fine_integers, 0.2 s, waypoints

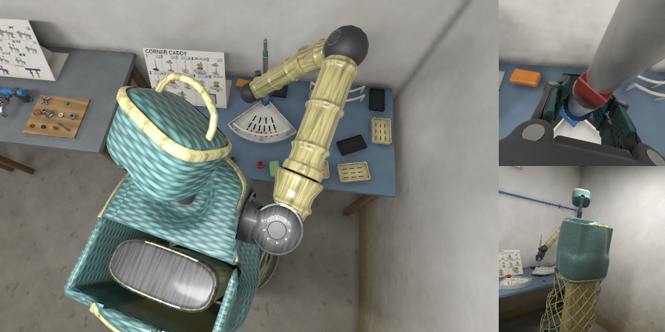R 765 34 169, 71 -9 -70, -12 -99 0, 51. Base. Camera -36 -225 1297, 31 17 -94, 32 -94 -6
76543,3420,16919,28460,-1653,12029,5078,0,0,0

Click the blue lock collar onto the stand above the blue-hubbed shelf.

76415,3353,13812,28482,-1620,11927,4095,2,-1,4
